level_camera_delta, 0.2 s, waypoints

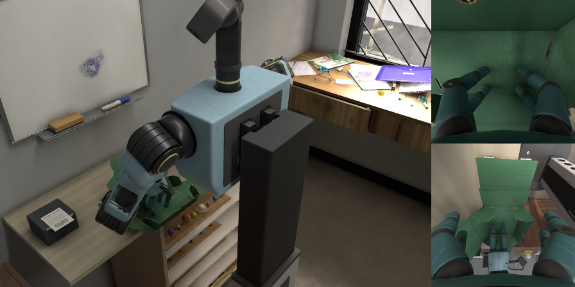R -97 922 1228, -26 90 -35, 79 -1 -61, 112, tips 18 -76 126, 19 73 127, -19 73 127, -19 -73 127. L -219 996 1104, -4 100 3, -66 0 -75, 44, tips 19 30 131, 19 -30 131, -19 -30 131, -19 31 132. Base. Camera 1865, 0 55 84, 100 0 0

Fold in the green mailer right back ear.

R509504510493496506500t500491493i500512493m500512492r500488493 L499508499501500501504t500499500i500496502m500500500r500500500
